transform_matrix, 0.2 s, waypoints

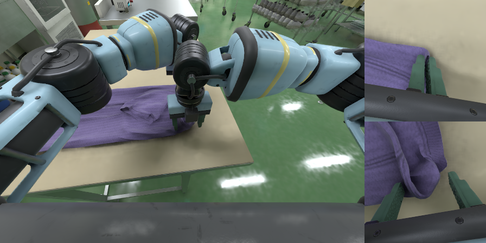R 452 -18 826, 0 0 -100, 15 -99 0, 70. L 665 13 816, 7 8 -99, 14 -99 -7, 5. Base. Head 0 55. Camera 223 0 1172, 57 0 -82, 0 -100 0
right matrix: 0.989 0.149 0.002 0.452 0.149 -0.989 -0.002 -0.018 0.002 0.003 -1.000 0.826; gripper: 0.070
left matrix: 0.987 0.141 0.072 0.665 0.135 -0.988 0.077 0.013 0.082 -0.066 -0.994 0.816; gripper: 0.005
base: 0.000 0.000 0.000
head: 0.000 0.961

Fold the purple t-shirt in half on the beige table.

right matrix: 0.990 0.141 0.002 0.452 0.141 -0.990 -0.001 -0.018 0.001 0.002 -1.000 0.827
left matrix: 0.988 0.141 0.057 0.665 0.137 -0.988 0.069 0.013 0.066 -0.060 -0.996 0.813; gripper: 0.006
base: 0.000 -0.001 0.000
head: 0.000 0.952
